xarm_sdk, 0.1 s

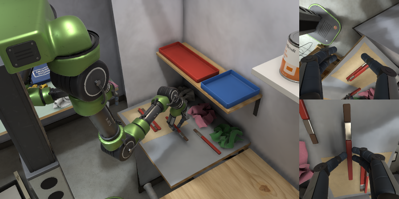R 518 -40 959, -11 0 -99, -99 -2 11, 10, tips 0 -13 145, 12 14 146, -12 13 147. L 292 225 1002, 8 -1 -100, 83 56 6, 59, tips 0 39 145, 12 -38 147, -12 -38 147. Base. Camera -50 -884 1997, 35 68 -64, 86 -50 -7
right.set_servo_cartesian([517.9, -39.7, 958.6, 173.9, 0.2, -89.0])
right.set_gripper_position(68)
right.move_thumb(0.0, -13.2, 144.9)
right.move_index(11.5, 14.5, 146.2)
right.move_middle(-11.5, 13.4, 146.8)
left.set_servo_cartesian([292.1, 224.8, 1002.1, 176.3, 3.0, 123.8])
left.set_gripper_position(399)
left.move_thumb(0.0, 38.7, 145.3)
left.move_index(11.5, -37.6, 146.5)
left.move_middle(-11.5, -37.6, 146.5)
base.move(0.0, 0.0, 0.0)

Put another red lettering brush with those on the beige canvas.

right.set_servo_cartesian([502.9, 7.7, 960.9, 171.2, 0.7, -88.5])
right.set_gripper_position(0)
right.move_thumb(0.0, -5.3, 141.7)
right.move_index(11.5, 8.5, 144.5)
right.move_middle(-11.5, 6.1, 144.0)
left.set_servo_cartesian([292.1, 224.9, 1002.1, 176.3, 3.0, 123.8])
left.set_gripper_position(402)
left.move_thumb(0.0, 39.2, 145.2)
left.move_index(11.5, -38.0, 146.5)
left.move_middle(-11.5, -38.0, 146.5)
base.move(0.1, -0.1, 0.0)
